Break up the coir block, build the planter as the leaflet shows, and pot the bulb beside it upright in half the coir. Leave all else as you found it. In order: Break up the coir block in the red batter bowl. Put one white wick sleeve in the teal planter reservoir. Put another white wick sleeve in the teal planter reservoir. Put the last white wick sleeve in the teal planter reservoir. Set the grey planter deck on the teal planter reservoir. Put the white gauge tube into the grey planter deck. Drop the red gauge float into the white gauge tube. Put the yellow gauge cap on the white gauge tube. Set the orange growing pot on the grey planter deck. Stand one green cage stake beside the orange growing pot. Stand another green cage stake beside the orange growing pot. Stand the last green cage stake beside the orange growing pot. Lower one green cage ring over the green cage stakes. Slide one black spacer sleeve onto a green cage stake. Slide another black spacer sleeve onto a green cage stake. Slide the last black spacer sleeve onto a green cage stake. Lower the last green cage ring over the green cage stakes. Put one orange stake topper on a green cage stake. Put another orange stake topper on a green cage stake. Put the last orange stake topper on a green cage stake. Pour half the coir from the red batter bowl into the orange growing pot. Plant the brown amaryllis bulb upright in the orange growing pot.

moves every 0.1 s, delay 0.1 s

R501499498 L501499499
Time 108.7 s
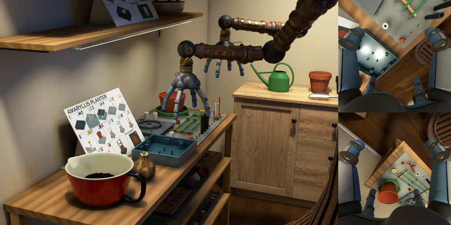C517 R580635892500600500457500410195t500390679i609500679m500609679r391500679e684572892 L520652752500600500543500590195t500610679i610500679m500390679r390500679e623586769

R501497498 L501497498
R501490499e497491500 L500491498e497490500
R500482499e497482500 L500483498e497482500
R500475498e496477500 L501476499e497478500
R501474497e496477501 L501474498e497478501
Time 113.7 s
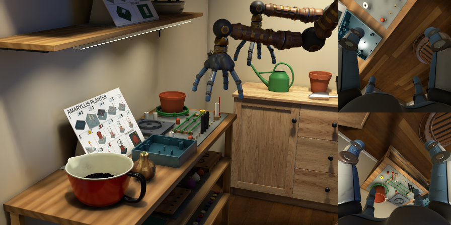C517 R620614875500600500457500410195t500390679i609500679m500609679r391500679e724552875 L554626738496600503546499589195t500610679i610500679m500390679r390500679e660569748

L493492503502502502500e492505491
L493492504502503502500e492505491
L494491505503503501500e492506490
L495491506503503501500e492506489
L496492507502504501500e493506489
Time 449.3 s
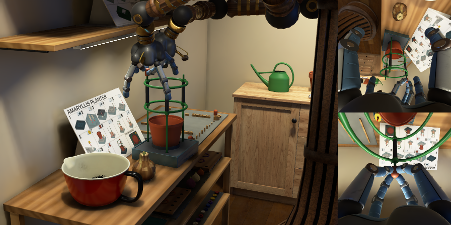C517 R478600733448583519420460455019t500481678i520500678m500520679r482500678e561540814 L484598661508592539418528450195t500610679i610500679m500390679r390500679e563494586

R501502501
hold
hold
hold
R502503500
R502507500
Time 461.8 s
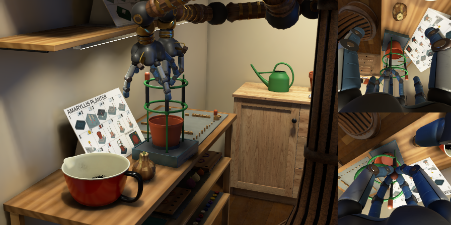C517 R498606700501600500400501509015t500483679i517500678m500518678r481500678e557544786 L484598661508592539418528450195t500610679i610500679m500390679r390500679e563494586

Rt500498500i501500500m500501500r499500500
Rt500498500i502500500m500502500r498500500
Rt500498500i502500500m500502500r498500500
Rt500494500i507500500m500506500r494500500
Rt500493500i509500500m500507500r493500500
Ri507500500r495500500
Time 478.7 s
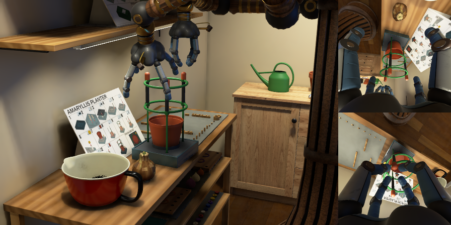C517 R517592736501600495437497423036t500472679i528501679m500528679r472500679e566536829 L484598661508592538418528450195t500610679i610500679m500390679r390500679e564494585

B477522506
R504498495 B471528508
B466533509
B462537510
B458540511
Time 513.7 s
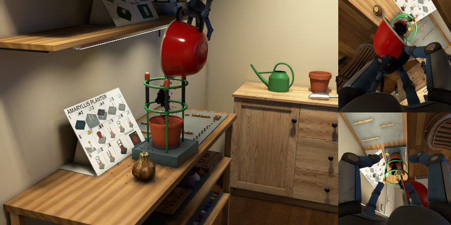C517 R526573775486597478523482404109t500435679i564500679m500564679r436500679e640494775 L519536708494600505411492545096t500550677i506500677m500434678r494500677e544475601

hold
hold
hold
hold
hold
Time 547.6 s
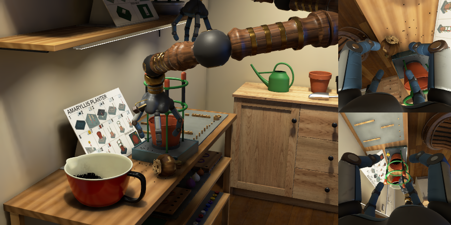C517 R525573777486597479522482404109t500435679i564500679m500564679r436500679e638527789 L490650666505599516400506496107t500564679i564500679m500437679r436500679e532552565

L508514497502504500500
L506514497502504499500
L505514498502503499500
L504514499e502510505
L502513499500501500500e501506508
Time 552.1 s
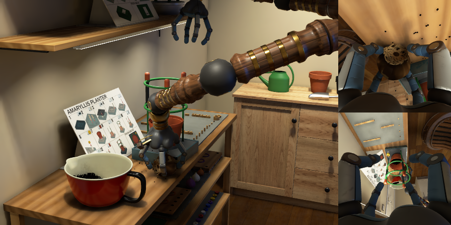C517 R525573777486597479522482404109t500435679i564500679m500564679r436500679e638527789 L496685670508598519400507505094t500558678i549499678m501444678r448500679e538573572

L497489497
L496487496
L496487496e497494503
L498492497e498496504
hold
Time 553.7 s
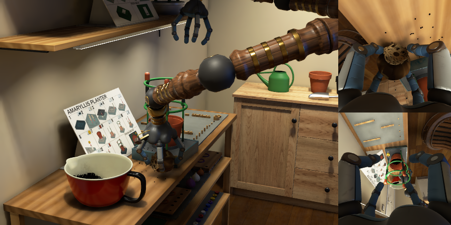C517 R525573777486597479522482404109t500435679i564500679m500564679r436500679e638527789 L494680668507598519400507505094t500558678i549499678m501444678r448500679e537570569

L485499490500511500500
L485500490500510501500
L485500490500510500500
L485499491500510500500
L485499490500510501500
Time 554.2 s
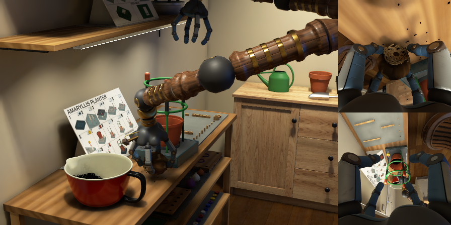C517 R525573777486597479522482404109t500435679i564500679m500564679r436500679e638527789 L487681664511598518403507521094t500558678i549500678m500444678r448500679e537572574

L486499491500510501500
L487500492500509500500
L491502493500507500500
L496505495500504501500i477504492m496521495r525501491
L499507498e502504515
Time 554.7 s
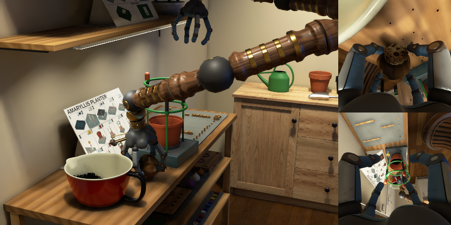C517 R525573777486597479522482404109t500435679i564500679m500564679r436500679e638527789 L478682659515598515409508540094t500558678i549500678m500444678r448500679e538573580

L501505499e501504515
L501502499e501505513
L502501498e501503510
L501500498t500488497i483504494m497516496r519500494
Lt500496499i494501498m499505499r506500498
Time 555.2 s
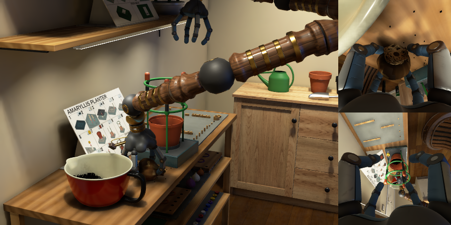C517 R525573777486597479522482404109t500435679i564500679m500564679r436500679e638527789 L478686659514598515409507541094t500558678i549500678m500444678r448501678e538574582

Lt500501500i501500500m500499500r499500500
Lt500501500i501500500
Lt500501500i502500500m500498500r499500500
L502499499t500502500i502500500m500498500r498500500
Lt500505500i507500500m500494500r493500500
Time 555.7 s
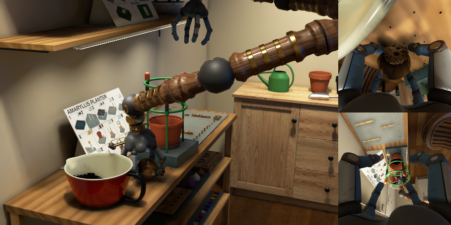C517 R525573777486597479522482404109t500435679i564500679m500564679r436500679e638527789 L477686659514598515409507541099t500561678i552500679m500442678r446501679e538574582

Lt500507500i512500500m500493500r490499500
Lt500504500m500496500r492499500
Lt500500501m500498501
Lt500497501
Lt500497500
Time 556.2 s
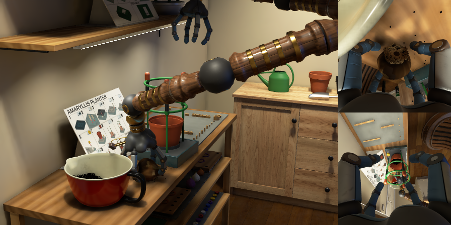C517 R525573777486597479522482404109t500435679i564500679m500564679r436500679e638527789 L478686659514598515409507541111t500567679i563500679m500436678r437500679e538574582

hold
hold
L502498500497501506500
L503498500495501513500
L505498500494501516500
L505498500494502516500
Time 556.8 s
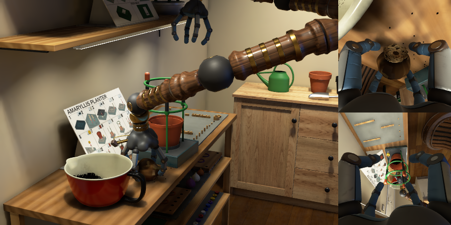C517 R525573777486597478522482404109t500435679i564500679m500564679r436500679e638527789 L477686659508599512409502542108t500564679i563500679m500436679r436500679e537572579

L505499501494502515500
L504499501494502515500e496487507
L504500500494502516500e496488511
L504499500494501516500
L505499500494501515500
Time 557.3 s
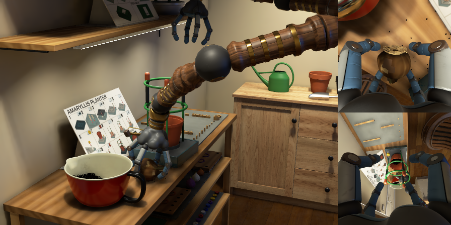C517 R525573777486597478522482404109t500435679i564500679m500564679r436500679e638527789 L478685659475597500414478546108t500564679i564500679m500436679r436500679e534563577

L505500499494502515500
L504500500494502515500
L503500500493501516500
L504500500493501516500
L504501500494501516500e506515518
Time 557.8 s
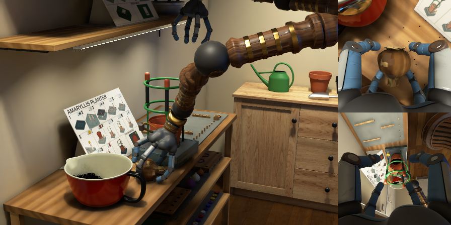C517 R525573777486597479522482404109t500435679i564500679m500564679r436500679e638527789 L479685659448585490425460552108t500564679i564500679m500436679r436500679e534562584

L504501499494502516500e508523514
L504501499494501514500t500498500i497500500m500503500r503500500e509522515
L503500499496501509500t500495500i495500500m500505500r505500500
Lm500505500
L500500498t500495500i495500500m500505500r505500500
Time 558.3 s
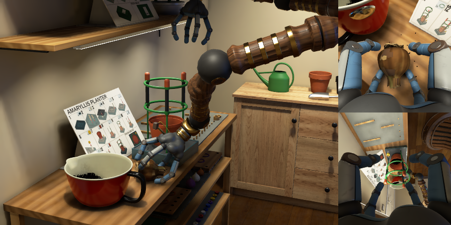C517 R525573777486597479522482404109t500435679i564500679m500564679r436500679e638527789 L480685660429568484437448558106t500563679i562500679m500437679r437500679e537569591

R501499498 Lt500495500i495500500m500506500r505500500
Lt500495500i495500500m500506500r505500500
Lt500495500i495500500m500506500r505500500
Lt500495500i495500500m500506500r505500500
Lt500495500i495500500m500501500r505500500
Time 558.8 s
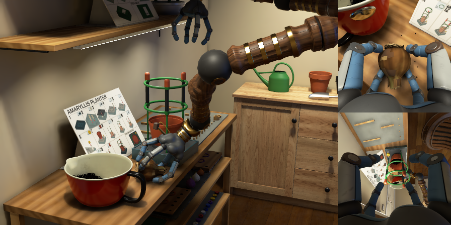C517 R525573777486597479522482404109t500435679i564500679m500564679r436500679e638527789 L480685660428567484439448559088t500554679i554500679m500446679r445500679e537570591

Lt500501500i495500500r505500500
Lt500497499i496500499m500507498r504500499
Lt500490497i487500496m500517495r513500496
Lt500483495i479500493m500525492r522500493
Lt500482495i476500492m500526492r524500492
Lm500526491
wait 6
L501495499
L501491499
L500486499502498501500
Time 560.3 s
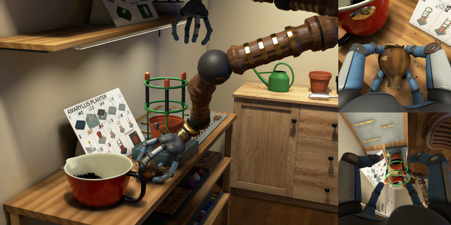C517 R525573777486597478522482404109t500435679i564500679m500564679r436500679e638527789 L480685660428567484438448559083t500551679i550500678m500448679r449500679e537569591

L500485498504496501500
L501488498510490502500
L501493499517484504500
L501497499521481505500
L501497499522480506500
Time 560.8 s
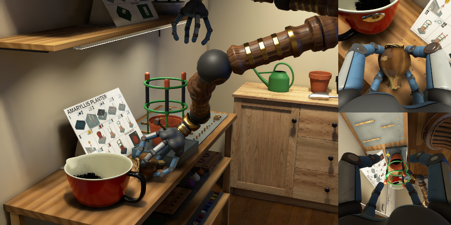C517 R525573777486597478522482404109t500435679i564500679m500564679r436500679e638527789 L480679660428567484433438540083t500551679i550500678m500448679r449500679e537570587

L501497499522480506500
L501497499523480505500
L501497499523479505500
L501498498523479506500e509520494
L501498499523479506500
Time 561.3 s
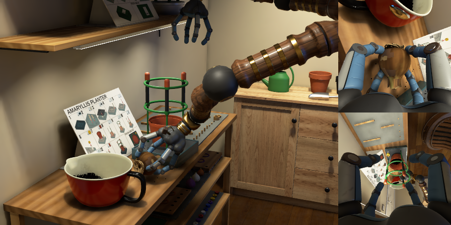C517 R525573777486597478522482404109t500435679i564500679m500564679r436500679e638527789 L480678660428567484434426488083t500551679i550500678m500448679r449500679e541581579

L501498499523478506500
L502499499524478506500
L501498498524478506500
L501498498525478506500
L501499499525478506500
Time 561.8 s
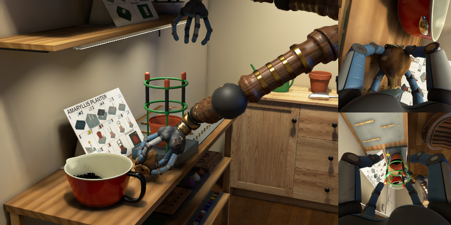C517 R525573777486597478522482404109t500435679i564500679m500564679r436500679e638527789 L480678660428567484462442428083t500551679i550500678m500448679r449499679e548594574

L501499499524478506500
L501499499524478507500i477499492m501526492r524502492e516520502
L501500499523479507500
L501500499523480507500
L501500499522481507500
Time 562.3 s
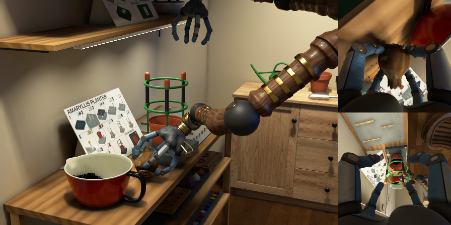C517 R525573777486597478522482404109t500435679i564500679m500564679r436500679e638527789 L480678660427567484504481402083t500551679i550500678m500448679r449500678e557606572

L501500499522481507500
L501500499521482507500
L501500499521482507500
L500500499521482507500e513513507
L500501499520482507500
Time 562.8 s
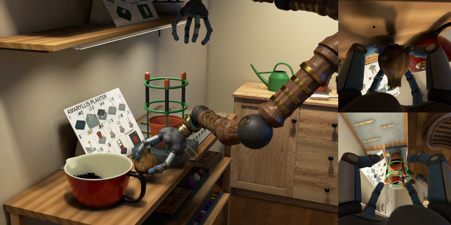C517 R525573777486597478522482404109t500435679i564500679m500564679r436500679e638527789 L479679660425564484540525412083t500551679i550500678m500448679r449500678e568617573

L500501498520482507500
L501501498519484506500
L501499498512490504500
hold
hold
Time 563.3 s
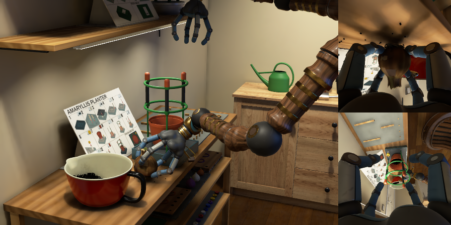C517 R525573777486597478522482404109t500435679i564500679m500564679r436500679e638527789 L479680659424562483558555441083t500551679i550500678m500449679r449500679e575623576

hold
L501503499
L501507499
L501508499500500501500
L500507499
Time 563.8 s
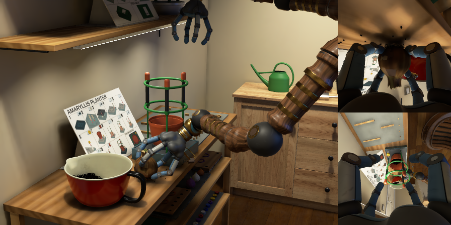C517 R525573777486597479522482404109t500435679i564500679m500564679r436500679e638527789 L479682659423562483558556441083t500551679i550500678m500449679r449500679e576624577

L501505499
L501503499
L501503499
L502504499
hold
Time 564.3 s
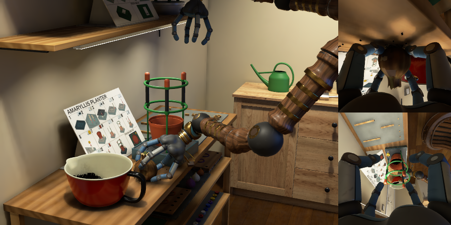C517 R525573777486597479522482404109t500435679i564500679m500564679r436500679e638527789 L479685660423561483558556441083t500551679i550500678m500448679r449500679e576624578

L501504499t500488496i483499495m501520494r519502494
L501504499t500496499i494500499m501507499r507501499
Lt500501500i501501500m501500500r500501500
Lt500502501i502501501m501500500r500501500
Lt500503500i503501500m501499499r500501499
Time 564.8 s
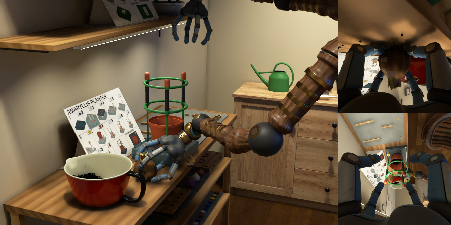C517 R525573777486597478522482404109t500435679i564500679m500564679r436500679e638527789 L479685660423561483558556441085t500551678i550498678m498446680r447499679e576624578

Lt500503500i503500500m501499499r499501499
Lt500504500i504500500m501498499r498501499
Lt500505500m501498500
Lt500506500
Lt500506501
Lt500506501
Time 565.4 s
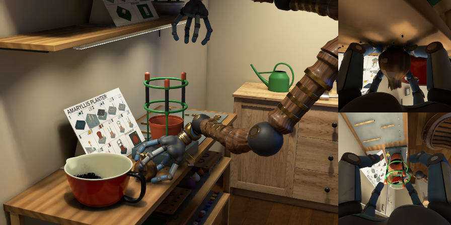C517 R525573777486597479522482404109t500435679i564500679m500564679r436500679e638527789 L479686660423561483558556440091t500554677i554499678m500443679r443500678e576624578

Lt500507501
Lt500507502
Lt500507502
Lt500508502
hold
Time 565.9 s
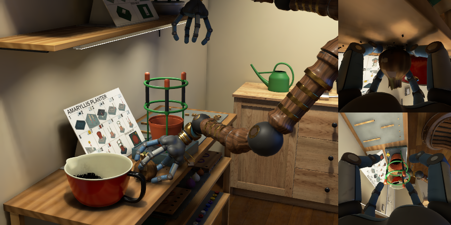C517 R525573777486597478522482404109t500435679i564500679m500564679r436500679e638527789 L479686660423561483558556440092t500554678i555499678m500443679r443500678e576624578

Lt500511502i503500500m500498500r498500501
L504500498t500514502i506501501m500496500r496500501
L506497499t500516501r496500500e497498499
L508496499t500515501
L509495499i502500500
